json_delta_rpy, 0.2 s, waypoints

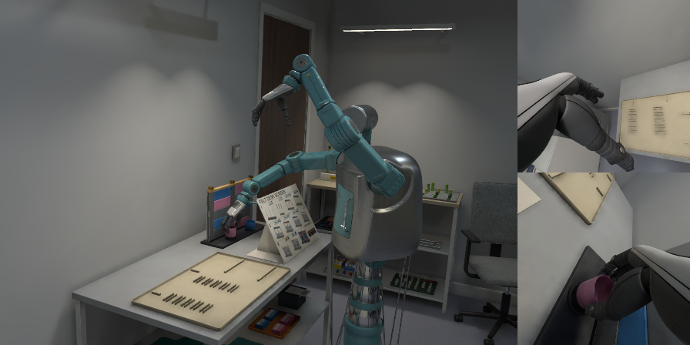R 560 -359 63, 14 -15 -98, 75 67 0, 42, tips 15 20 125, 24 77 125, 3 78 124. L 478 184 624, 0 0 -100, -100 0 0, 96, tips 15 12 123, 21 -106 124, 4 -106 125. Base. Camera 757 1778 750, -15 -97 -18, -99 14 4

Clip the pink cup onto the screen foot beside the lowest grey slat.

{"right": {"position": {"x": -2.8, "y": -1.9, "z": -7.2}, "rotation": {"roll": 0.1, "pitch": 1.5, "yaw": 0.0}, "grip": 0.30, "thumb": {"thumb_x": -0.2, "thumb_y": 11.9, "thumb_z": -2.2}, "index": {"index_x": -0.7, "index_y": -5.0, "index_z": -0.7}, "middle": {"middle_x": 0.2, "middle_y": -4.9, "middle_z": -1.2}}, "left": {"position": {"x": 0.6, "y": -0.3, "z": -0.3}, "rotation": {"roll": 0.0, "pitch": -0.2, "yaw": 0.0}}, "base": {"forward": -0.3, "left": 0.2, "turn_left": 0.0}}
